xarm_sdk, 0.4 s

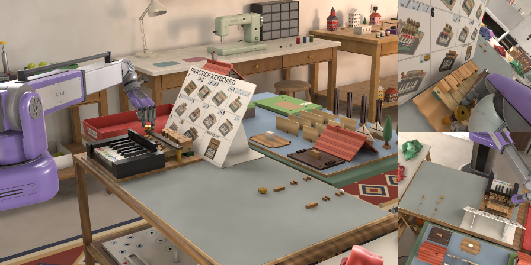R 597 478 97, -1 0 -100, 31 -95 0, 15, tips 15 23 122, 15 72 123, 7 34 80, -9 31 76, -18 31 67. Base. Camera -86 -1384 714, 41 86 -31, 90 -44 -4
arm.set_servo_cartesian([597.1, 478.4, 97.1, -179.9, 0.7, 17.8])
arm.set_gripper_position(133)
arm.move_thumb(15.4, 23.4, 121.9)
arm.move_index(15.1, 72.3, 122.9)
arm.move_middle(6.9, 33.6, 80.0)
arm.move_ring(-8.5, 30.7, 75.7)
arm.move_little(-18.0, 31.4, 67.2)
base.move(0.0, 0.0, 0.0)

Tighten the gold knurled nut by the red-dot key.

arm.set_servo_cartesian([596.7, 478.0, 98.9, -179.9, 0.3, 71.0])
arm.set_gripper_position(136)
arm.move_thumb(15.0, 23.6, 121.9)
arm.move_index(15.0, 71.5, 122.9)
arm.move_middle(6.8, 35.3, 84.8)
arm.move_ring(-8.9, 31.5, 77.0)
arm.move_little(-18.0, 32.4, 69.2)
base.move(-0.1, 0.2, 0.0)
